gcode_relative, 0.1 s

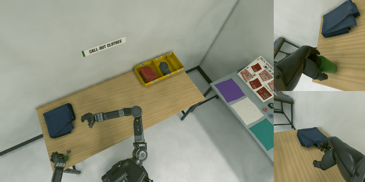R 590 -188 213, 13 32 -94, 98 9 17, 44, tips 15 17 124, 21 76 125, 4 76 126, -13 76 121, -27 78 109. L 595 158 120, 0 0 -100, -100 0 0, 78, tips 15 -2 125, 21 -94 126, 4 -95 125, -13 -97 122, -28 -98 106. Base. Camera -7 -28 1736, 24 -40 -88, -83 -56 4

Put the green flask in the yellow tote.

T2 G91 G1 X0.0 Y0.0 Z0.0 A0.0 B0.0 C0.0 S80.5
T2 M100 (thumb) 0.1 8.6 -1.9
T2 M100 (index) 0.0 -4.5 -2.0
T2 M100 (middle) 0.0 -3.2 0.0
